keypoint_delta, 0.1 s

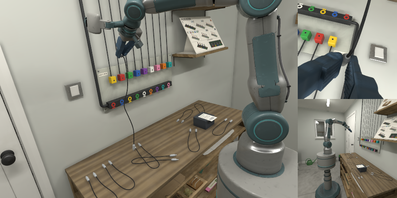R -143 87 857, -43 68 59, -81 0 -59, 9. Base. Camera 716, -3 35 94, 100 9 0

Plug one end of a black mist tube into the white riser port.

R540471497510504499522504512 B500500500
